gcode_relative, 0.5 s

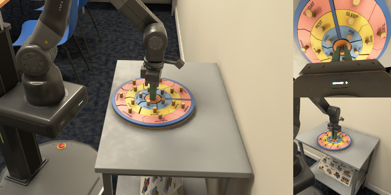R 468 84 35, 0 0 -100, 20 -98 0, 12. Camera 747 -783 681, -27 77 -59, 94 34 2

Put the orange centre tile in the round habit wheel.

G91 G1 X-0.4 Y-0.2 Z1.9 A-0.1 B0.1 C0.0 S24.5
